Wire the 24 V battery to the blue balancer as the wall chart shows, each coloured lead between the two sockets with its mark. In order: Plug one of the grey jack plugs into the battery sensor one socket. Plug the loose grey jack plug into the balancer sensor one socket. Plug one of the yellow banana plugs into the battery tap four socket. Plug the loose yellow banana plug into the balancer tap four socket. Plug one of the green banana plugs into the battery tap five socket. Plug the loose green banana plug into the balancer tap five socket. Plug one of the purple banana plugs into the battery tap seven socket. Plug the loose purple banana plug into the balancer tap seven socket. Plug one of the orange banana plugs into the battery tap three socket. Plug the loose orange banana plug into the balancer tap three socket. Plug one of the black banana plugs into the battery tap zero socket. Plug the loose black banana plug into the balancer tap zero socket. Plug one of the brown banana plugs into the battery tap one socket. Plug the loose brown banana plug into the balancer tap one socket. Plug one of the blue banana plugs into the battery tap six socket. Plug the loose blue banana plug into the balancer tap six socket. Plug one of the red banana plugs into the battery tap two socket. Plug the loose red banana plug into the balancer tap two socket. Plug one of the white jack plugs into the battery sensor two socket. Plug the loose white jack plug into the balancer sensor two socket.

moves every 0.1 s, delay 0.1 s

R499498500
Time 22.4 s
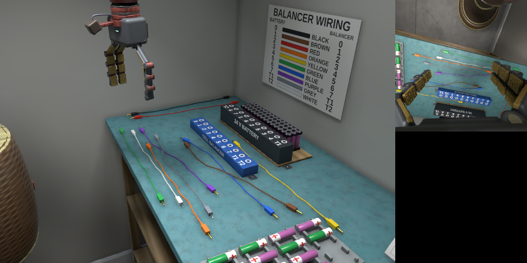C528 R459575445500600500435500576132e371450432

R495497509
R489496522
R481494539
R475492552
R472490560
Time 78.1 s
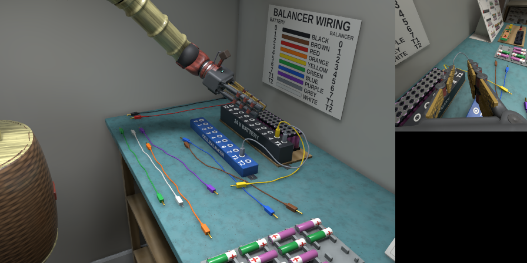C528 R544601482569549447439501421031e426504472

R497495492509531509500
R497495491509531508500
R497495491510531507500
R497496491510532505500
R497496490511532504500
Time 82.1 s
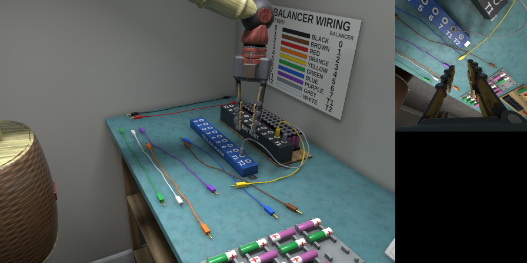C528 R532602452492598483590500456031e440500443

R498504488500533499500
R497506487500533499500
R496509487500532500500
R495511487500529500500
R496510489500522500500
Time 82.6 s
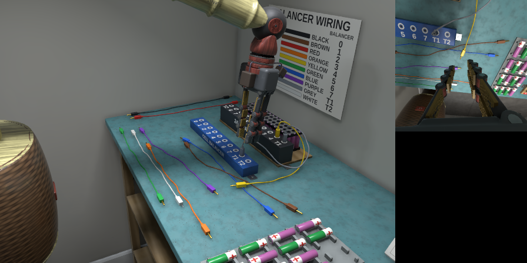C528 R532605446485598489556500417031e443503439

R497506494500512500500
R498500498
hold
hold
hold
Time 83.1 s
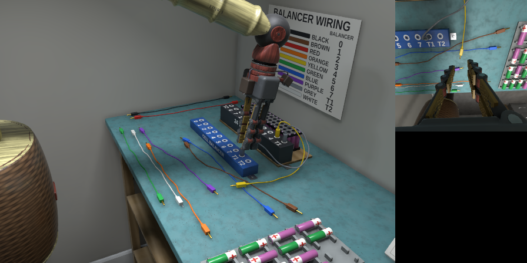C528 R531608444483598492542500409031e444504437

hold
R498498501
hold
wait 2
R497506497500502500500
R495513494500505500500
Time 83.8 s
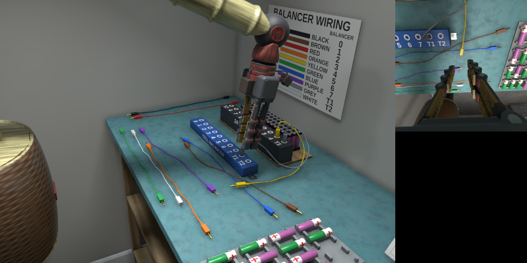C528 R531608444483598492542500409031e444504437

R495512494
R498503498
hold
hold
hold
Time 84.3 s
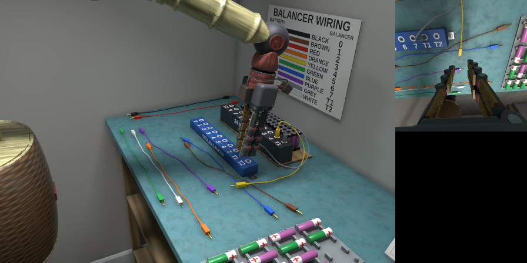C528 R530612442482598492538500408031e444505436

hold
R500510501500501499494
R501523501501502498500
R501539502502503497500
R503546502502503496500
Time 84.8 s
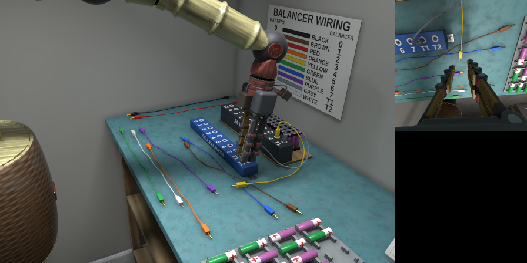C528 R531619443484598494537500407031e445508436

R502547502501503496500
R501542502501502497500
R500529501
R499517500
R499507500
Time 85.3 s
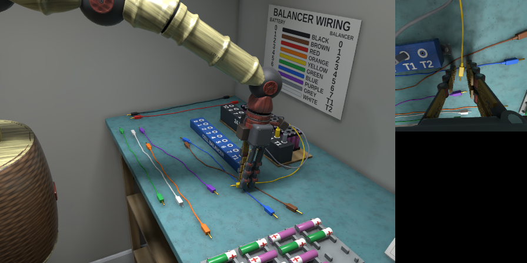C528 R532640443487599496533500406025e449518436

R498503501
R498501501500500499500
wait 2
R499501501500500500490
R499501501500500500490
R499501500500500500490
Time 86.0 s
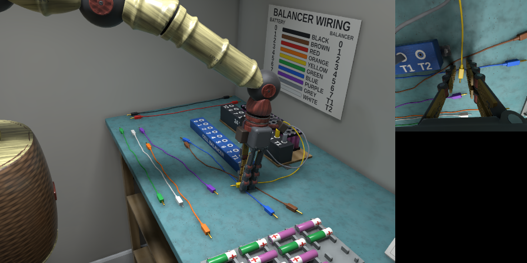C528 R532641443488599496533500406025e449519436

hold
R498500501501500500490
R497500501501500500492
R497500501500500500494
R497500501500500500494
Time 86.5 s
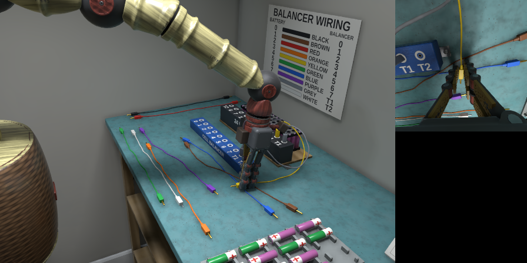C528 R532641443488599496533500406012e449519436

R497499501500500501494
hold
hold
hold
R499484499
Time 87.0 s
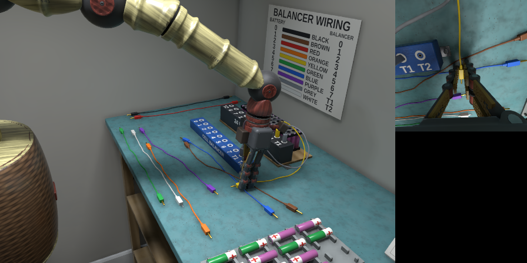C528 R532641443488599496533500406010e449519436

R502469495500500499500
R514459480500499498500
R522464463501499497500
R532475450502499494500
R536482446504499491500
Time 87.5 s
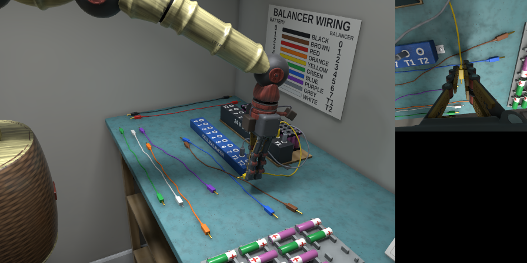C528 R539627433491600497534500406010e450514429

R537478450505498487500
R536467458506497482500
R529450480507497479500
R520438502508496478500
R514432520508496477500
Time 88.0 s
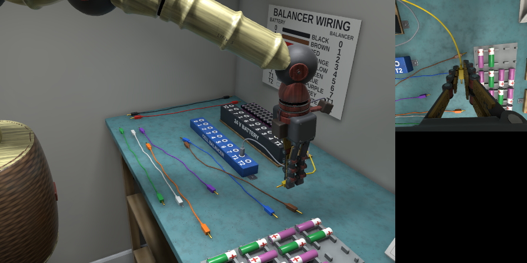C528 R556615414514599507538501407010e447509418

R510433526509495478500
R509435528510495479500
R510435527511495479500
R509436529512495479500
R505438532512495478500
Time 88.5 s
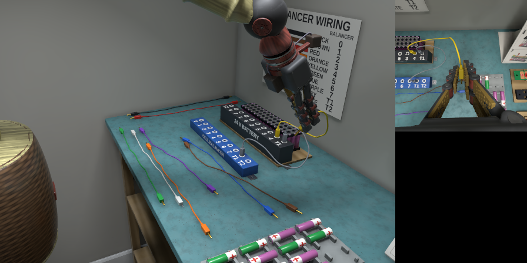C528 R563582425549584524545499411010e429490419

R496449541512495479500
R484466549512495480500
R475488548511495482500
R472504541510496484500
R473513533508496488500
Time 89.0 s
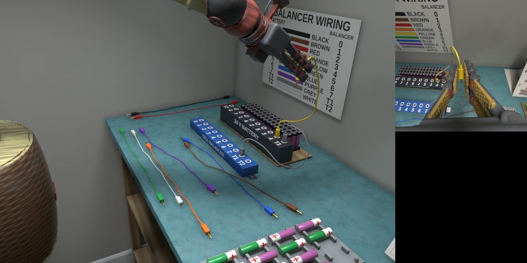C528 R558561447573553543552499414010e406491423

R476515529507496490500
R475515530506496491500e483520506
R472517534506496491500
R467519540506496492500
R463522546505496493500
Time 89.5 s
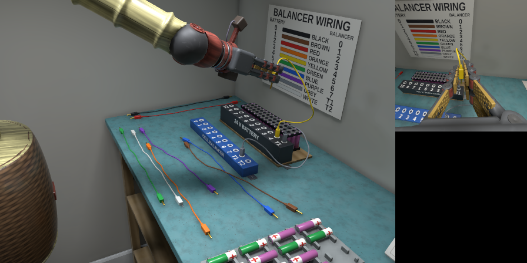C528 R546569461578536552556499417010e397499425

R461523549504495495500
R460523550502495497500
R461525550501495498500
R462527549500496499500
R467537543500496500500
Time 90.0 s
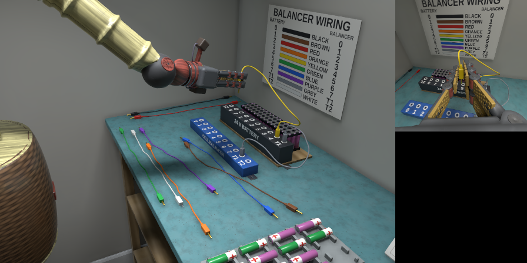C528 R527581486576527559561498421010e393497431

R474546536
R484557524501497500500
R492561514
R498556505
R500545501500499500500
